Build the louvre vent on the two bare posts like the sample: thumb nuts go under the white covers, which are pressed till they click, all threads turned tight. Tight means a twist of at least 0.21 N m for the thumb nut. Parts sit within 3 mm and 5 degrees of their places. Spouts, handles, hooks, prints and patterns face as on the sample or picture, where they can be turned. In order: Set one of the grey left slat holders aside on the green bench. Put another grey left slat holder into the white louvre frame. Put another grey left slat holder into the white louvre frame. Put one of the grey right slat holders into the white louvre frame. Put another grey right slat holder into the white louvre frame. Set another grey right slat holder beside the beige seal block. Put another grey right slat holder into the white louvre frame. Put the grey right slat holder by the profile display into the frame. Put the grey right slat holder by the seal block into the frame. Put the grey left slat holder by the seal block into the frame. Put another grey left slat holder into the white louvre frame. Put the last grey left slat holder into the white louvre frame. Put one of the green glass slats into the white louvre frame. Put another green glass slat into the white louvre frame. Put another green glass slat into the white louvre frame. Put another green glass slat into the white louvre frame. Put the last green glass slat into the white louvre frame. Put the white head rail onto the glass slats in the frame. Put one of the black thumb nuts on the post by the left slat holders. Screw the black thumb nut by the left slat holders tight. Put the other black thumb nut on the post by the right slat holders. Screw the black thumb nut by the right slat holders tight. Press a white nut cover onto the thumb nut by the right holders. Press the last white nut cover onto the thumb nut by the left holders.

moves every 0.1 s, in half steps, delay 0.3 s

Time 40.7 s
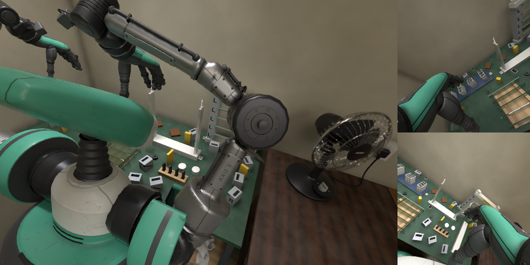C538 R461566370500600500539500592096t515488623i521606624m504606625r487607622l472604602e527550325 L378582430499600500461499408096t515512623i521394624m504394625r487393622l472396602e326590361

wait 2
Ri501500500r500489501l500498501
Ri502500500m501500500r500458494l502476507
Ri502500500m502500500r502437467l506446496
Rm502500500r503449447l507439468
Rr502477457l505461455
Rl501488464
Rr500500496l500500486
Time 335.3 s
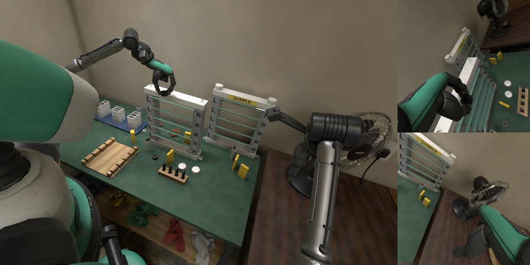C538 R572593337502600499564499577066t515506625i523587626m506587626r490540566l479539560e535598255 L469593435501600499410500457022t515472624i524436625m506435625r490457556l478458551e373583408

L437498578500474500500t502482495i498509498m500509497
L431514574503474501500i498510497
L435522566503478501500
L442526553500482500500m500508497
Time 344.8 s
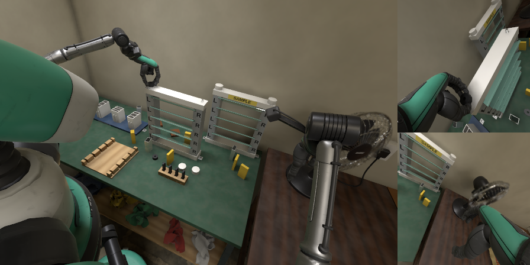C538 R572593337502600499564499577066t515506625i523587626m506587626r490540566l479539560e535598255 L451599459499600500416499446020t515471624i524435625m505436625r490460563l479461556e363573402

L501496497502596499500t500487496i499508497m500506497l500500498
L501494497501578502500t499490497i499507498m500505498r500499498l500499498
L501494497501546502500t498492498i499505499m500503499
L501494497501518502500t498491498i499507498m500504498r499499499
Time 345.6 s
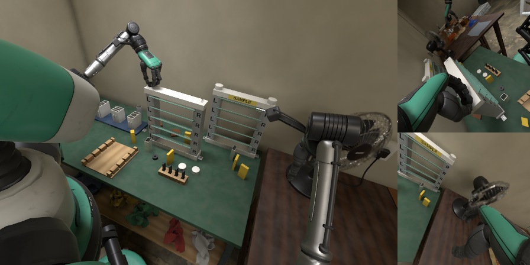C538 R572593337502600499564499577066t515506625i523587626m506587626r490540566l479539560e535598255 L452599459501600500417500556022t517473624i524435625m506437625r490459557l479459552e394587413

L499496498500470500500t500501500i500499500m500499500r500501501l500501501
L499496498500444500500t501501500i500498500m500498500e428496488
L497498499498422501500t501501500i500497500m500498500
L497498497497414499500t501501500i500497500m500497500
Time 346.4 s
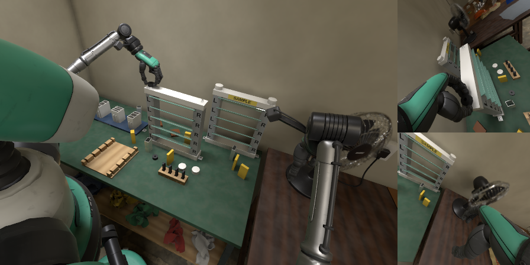C538 R572593337502600499564499577066t515506625i523587626m506587626r490540566l479539560e535598255 L451599459500600500400500504028t516476625i524433626m506433626r490459557l478459552e375584408

L499500498499412498500r500500505
L500500500499422498500r500500504l500500502
L501498502499436498500r500501503
L501500502500460500500l500500502
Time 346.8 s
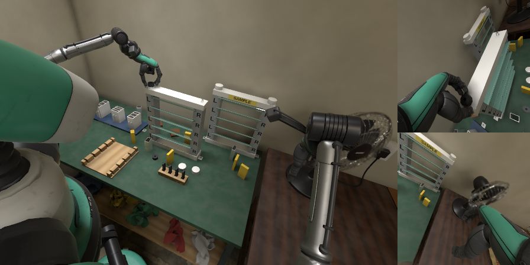C538 R572593337502600499564499577066t515506625i523587626m506587626r490540566l479539560e535598255 L451599459500600501418500442035t515478625i524429626m506428626r490460561l479460556e362571401

Lr500500501
hold
Ll501500501
hold
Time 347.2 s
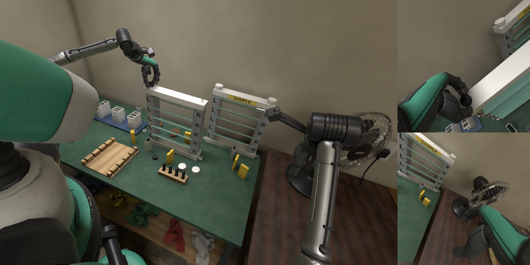C538 R572593337502600499564499577066t515506625i523587626m506587626r490540566l479539560e535598255 L452599459500600501453501412034t515478625i524429626m506428625r490460566l478460558e365575403

hold
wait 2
L499500498
hold
hold
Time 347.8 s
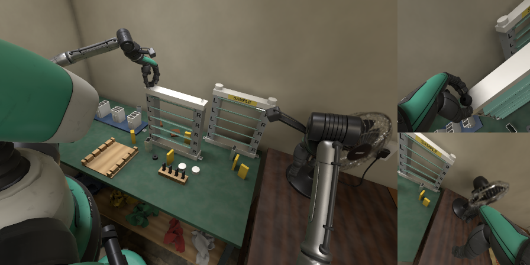C538 R572593337502600499564499577066t515506625i523587626m506587626r490540566l479539560e535598255 L452599459500600501454501411034t515478625i524429626m506428625r490460566l479461559e365575403

L500500500
L500500500500508500500t500493500i500506500m501505500
L500500500500520500500
L500498500500542500500t500494500i500506500m500505500
L500498500500566500500t500494498i499503499m500502499
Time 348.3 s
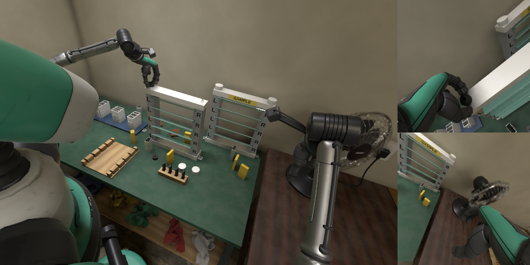C538 R572593337502600499564499577066t515506625i523587626m506587626r490540566l479539560e535598255 L452599459500600501454501411034t515478625i524429626m506428625r490460566l479461559e365575403

L500498500500582500500t501482494i499508497m499508496r500500498l500500498
L500498500500588500500t502473490i498512496m499512495r500500497
L499496503502590499500t500476492i499510497l500500497
L501496504502590499500t499475491i498510497m500511496r500500497
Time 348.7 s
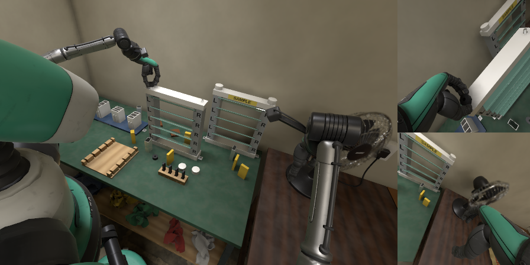C538 R572593337502600499564499577066t515506625i523587626m506587626r490540566l479539560e535598255 L452599459499600501429500429024t516473625i524435626m506433626r490460566l479461559e362571401

L501496504502590499500t498476491r500500497l501499498e591574540
L501498504500590500500t496479492i499508497m501508496r500500497l501499498
L503496501500586500500t495482494i499507498m500507498r500500497l500499498
L504496501503574501500t494485495i499507498m500506498l500500498
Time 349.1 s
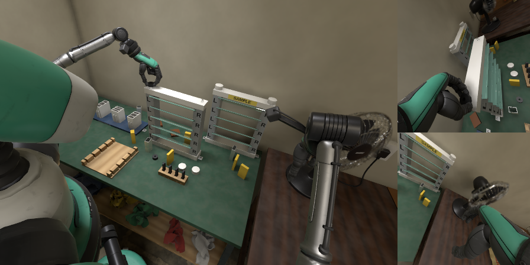C538 R572593337502600499564499577066t515506625i523587626m506587626r490540566l479539560e535598255 L451599458500600501401500487019t519470624i524437625m505435624r490460563l479460556e370581406

L504496501503552501500t494485495i499506498r500499497l500500498
L504496501501526502500t494487496i499505499m500505498l500499498
Lt493487496
Lt493488496i499504499r499499499l500499499
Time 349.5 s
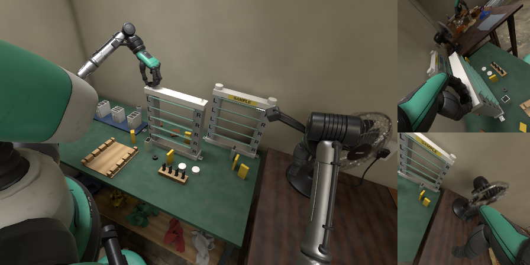C538 R572593337502600499564499577066t515506625i523587626m506587626r490540566l479539560e535598255 L451599459500600501411500546020t519470624i523436625m506435625r490460559l479459554e390588412

Lm500504498
L503500501500500500500t493489496r500499499l500500499
Li500503499r500499499
hold
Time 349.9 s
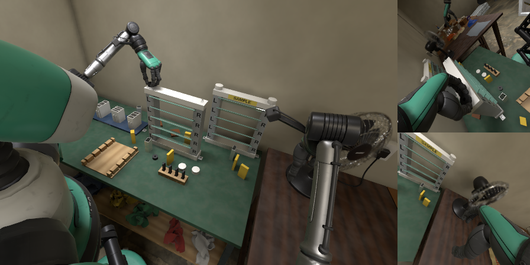C538 R571593337502600499564499577066t515506625i523587626m506587626r490540566l479539560e535598255 L451599459500600500417500556020t518471624i523436625m506434625r490459557l478458552e394587413

hold
L506498500500486500500t497493498i500502499m500503499
L507496502500468500500t500499500i499500500m500501500
L505496502500442500500t500501500i500499500m500499500
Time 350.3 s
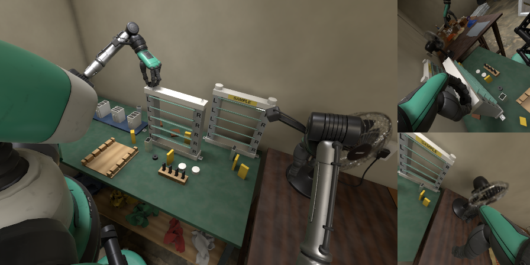C538 R572593337502600499564499577066t515506625i523587626m506587626r490540566l479539560e535598255 L451599458500600500417500556021t516471624i524437625m506434625r490458556l478458551e394587413

L505498502500420500500i500498500m500498500
L502498499498410501500t499501500i500498500m500497500
L501498497497410499500i500498500m500497500
L502498495499412498500t501502499i500497500
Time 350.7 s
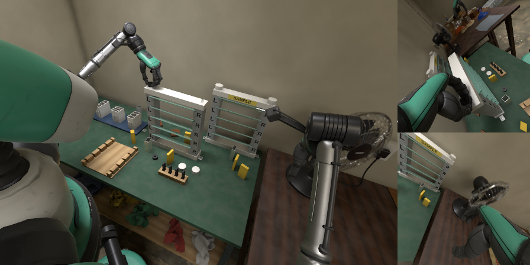C538 R572593337502600499564499577066t515506625i523587626m506587626r490540566l479539560e535598255 L451599459500600501407500536024t517474624i524436625m506433625r490458556l478458551e387588411

L503498497499412498500e435410462
L501498497499410498500t501502500i500497500r500501502l500501501
L500500500499412498500t500501500m500499500r500501504l500501504e488478490
L501502502500422500500i500498500l500501503
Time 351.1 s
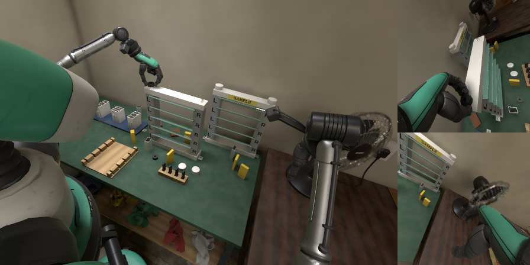C538 R572593337502600499564499577066t515506625i523587626m506587626r490540566l479539560e535598255 L451599459499600501404500471029t515475624i524433625m506430625r490458556l478458551e366577404

L501500502500436500500t499500500r500501506l501501505
L500500500500460500500i500499500r500501505
Li500499501r500501505l500500503
Lr500500502l500500502
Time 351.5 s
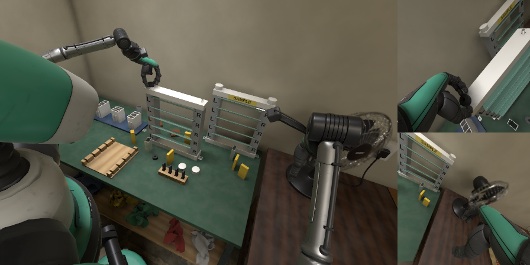C538 R572593337502600499564499577066t515506625i523587626m506587626r490540566l479539560e535598255 L452599458500600501439500421032t516477624i524430625m506429625r490459560l478459554e363571402

Lr500500502l500501502
L498498501r500500501l501500501
Ll501500501
L500500500500508500500t500496500i500507499m500504500
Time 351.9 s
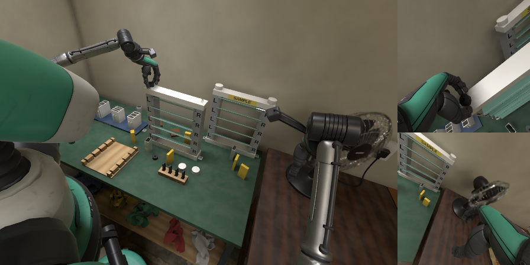C538 R572593337502600499564499577066t515506625i523587626m506587626r490540566l479539560e535598255 L452599459500600501454501411033t515477624i524429626m506429625r490460565l478460558e365575403

L500500500500520500500
L499500498500542500500i500506500m500504501
L499498498500566500500t500497500m500504500
L498496501500582500500t500497500m500501500
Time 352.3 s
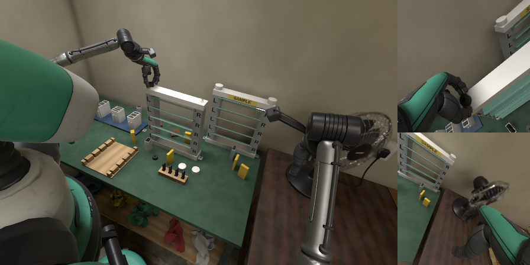C538 R572593337502600499564499577066t515506625i523587626m506587626r490540566l479539560e535598255 L452599459500600501452501412032t515477624i524430626m506430625r490460566l479460559e365574403

L499498503499588498500t500501500
L500498500502590499500t500488497i498508498m500507497r500500498l500500499
L500498500502590499500t501475492i498514496m500513495r500500497l500500497
L498500501502590499500t502469488i498516494m499515494
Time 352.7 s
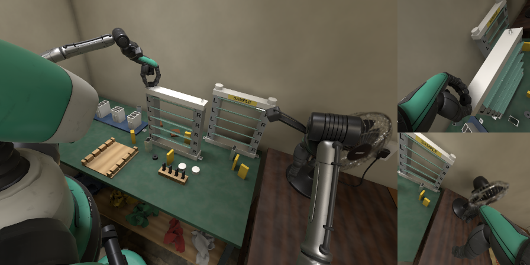C538 R572593337502600499564499577066t515506625i523587626m506587626r490540566l479539560e535598255 L452599458499600500419500441024t516473624i524435626m506433626r490460566l479460559e362571401

L499500503503590501500t501472489i498513495m499512495r500500497l501500498
L501498502503586501500t500475492m499512496r500500497l501499498
L503498501501574502500t498478493i497511496m500511496l501499498
L502498499501552502500t497481494i498510497m500509497r500500497l500500498e562486512
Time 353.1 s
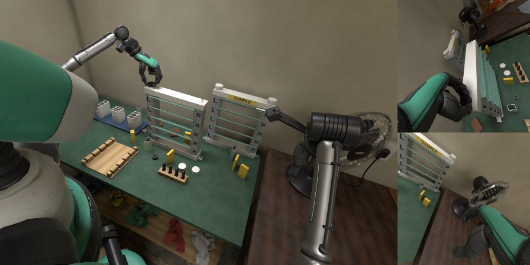C538 R572593337502600499564499577066t515506625i523587626m506587626r490540566l479539560e535598255 L451599458501600500400501503020t517472624i524438625m506435625r490460564l479460557e375586408

L502498499501526502500t496485496i499508498m501506498l500500498
Lt496489497i499505499m501504499r500499497l500500498
Lt496491498i499504499m500503499l500500498
Lt496493498i499502499m500502499l500499498
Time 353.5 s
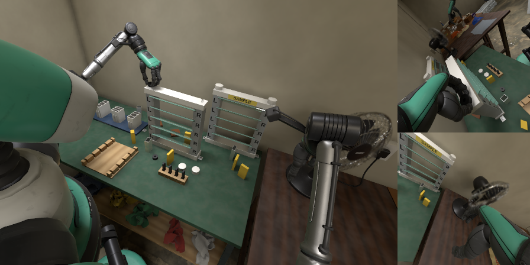C538 R572593337502600499564499577066t515506625i523587626m506587626r490540566l479539560e535598255 L451599458501600500415501553021t518472624i524438625m506436625r490460561l479460554e393588412

L502500499500500500500t497494498r499499499l500499499
Lr499498500l500499500
Li500502500l500500501
hold
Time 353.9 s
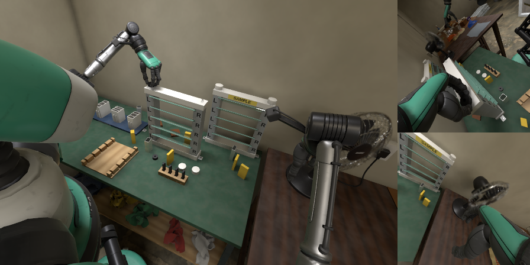C538 R572593337502600499564499577066t515506625i523587626m506587626r490540566l479539560e535598255 L451599458501600500417501556023t516474625i524438625m506435625r490459558l479459552e394587412

L503498501501494502500t498495499i500501500m500501500r500501500
L503498501501480502500t500499500i500500499m500501500r500501500
L501500502501458502500t500501500i500499500m500499500l500500499
L501500502501428502500t500501500i500498500m500498500
